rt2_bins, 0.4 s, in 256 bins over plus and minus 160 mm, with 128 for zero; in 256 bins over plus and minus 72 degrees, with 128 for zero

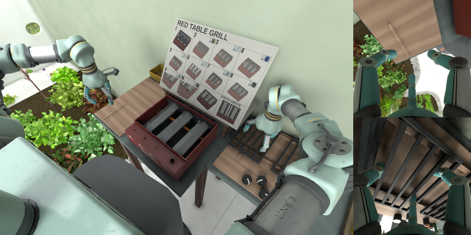R 635 -244 20, 0 0 -100, -17 -98 0, 99, tips 0 -68 146, 43 30 147, -44 28 147. L 412 419 140, 0 0 -100, -11 -99 0, 74, tips 0 45 147, 39 -22 146, -39 -23 146. Base. Camera 117 -200 676, 51 39 -77, 54 -84 -7

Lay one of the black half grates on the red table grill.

0 125 123 149 128 128 128 104 128 128 128 130 127 128 126 128 128 128 128 128 128 128 128 122 128 128 128 128 128 128 128 128 128 128 128 128
